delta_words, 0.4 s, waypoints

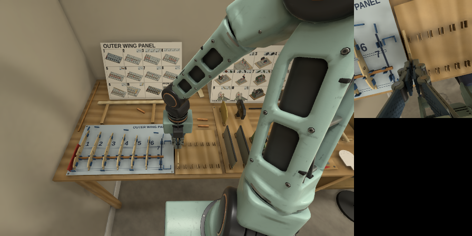R 4 590 333, 1 100 0, 100 -1 2, 3. Base. Head -1 52. Camera 1536, 0 78 62, 100 0 0

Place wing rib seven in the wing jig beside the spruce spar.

R left 70 down 15 away 8 tipaway 0 close 2 B500500500
